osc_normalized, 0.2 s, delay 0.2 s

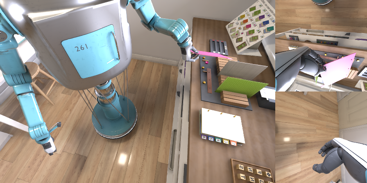R 145 -444 619, -51 -21 -84, 86 -24 -46, 40, tips 15 19 125, 21 74 125, 4 75 126. L 274 508 978, 17 93 -33, -39 37 84, 0, tips 16 -41 124, 23 -51 125, 3 -52 125. Base. Camera 572 -86 1464, -46 30 -84, 55 84 0

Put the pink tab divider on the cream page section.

[0.000, 0.000, 0.000, 0.000, 0.000, 0.000, 0.16, 0.000, 0.000, 0.000, 0.000, 0.000, 0.000, 0.000, 0.000, 0.000, -0.033, -0.249, -0.144, 0.027, 0.047, 0.002, 1.00, 0.000, 0.000, 0.000, 0.000, 0.000, 0.000, 0.000, 0.000, 0.000, 0.000, 0.000, 0.000]
